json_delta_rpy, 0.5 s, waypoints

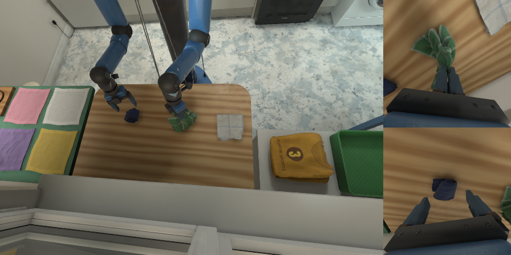R 446 -201 240, 16 6 -99, -35 94 0, 88. L 512 108 281, 17 2 -98, 74 66 15, 9. Base. Camera 812 276 1028, -31 -14 -94, -8 99 -12

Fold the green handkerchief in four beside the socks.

{"left": {"position": {"x": 39.6, "y": 30.2, "z": 6.8}, "rotation": {"roll": 3.6, "pitch": -2.3, "yaw": -16.0}, "grip": 0.05}, "base": {"forward": 0.1, "left": 0.2, "turn_left": 0.0}}
